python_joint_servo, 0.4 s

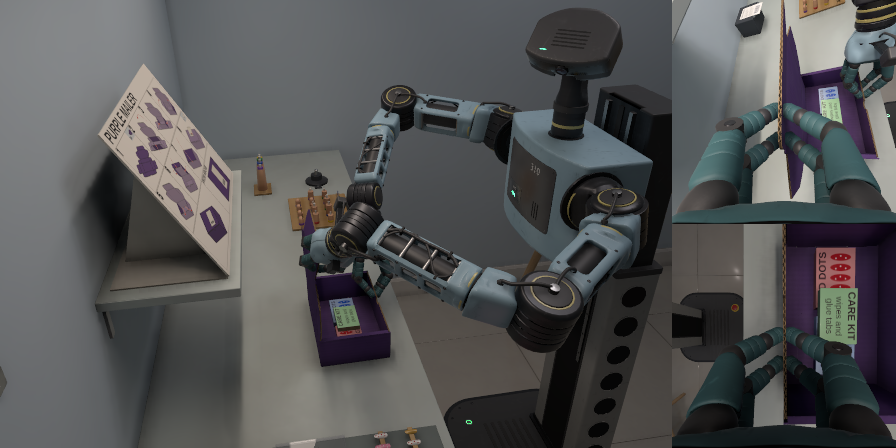R joints 100 38 -119 107 106 -44 57, 441 -53 822, 0 42 -91, 100 1 0, 0, tips 19 -6 130, 19 7 130, -19 7 130, -19 -6 131. L joints 79 44 -69 89 106 -61 32, 578 73 1008, 25 -70 -67, -94 -1 -34, 0, tips 19 4 130, 19 -8 131, -19 -6 130, -19 6 131. Torso joints 631. Base. Camera 665 1026 1620, -11 -87 -49, -99 15 -4
right.servo_j([1.747, 0.671, -2.079, 1.860, 1.845, -0.768, 0.993])
right.gripper.move(0.000)
right.move_thumb(0.019, -0.006, 0.130)
right.move_index(0.019, 0.007, 0.130)
right.move_middle(-0.019, 0.007, 0.130)
right.move_ring(-0.019, -0.006, 0.131)
left.servo_j([1.385, 0.770, -1.202, 1.553, 1.842, -1.064, 0.550])
left.gripper.move(0.000)
left.move_thumb(0.019, 0.004, 0.130)
left.move_index(0.019, -0.008, 0.131)
left.move_middle(-0.019, -0.006, 0.130)
left.move_ring(-0.019, 0.006, 0.131)
torso.move(0.631)
base.move(0.000, 0.000, 0.000)

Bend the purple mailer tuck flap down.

right.servo_j([1.743, 0.669, -2.077, 1.852, 1.851, -0.772, 0.985])
right.move_thumb(0.019, 0.015, 0.117)
right.move_index(0.019, -0.025, 0.107)
right.move_middle(-0.019, -0.025, 0.107)
right.move_ring(-0.019, 0.027, 0.107)
left.servo_j([1.058, 1.048, -1.214, 2.045, 0.957, -0.343, 0.674])
left.move_thumb(0.019, -0.015, 0.118)
left.move_index(0.019, 0.026, 0.107)
left.move_middle(-0.019, 0.024, 0.109)
left.move_ring(-0.019, -0.026, 0.108)
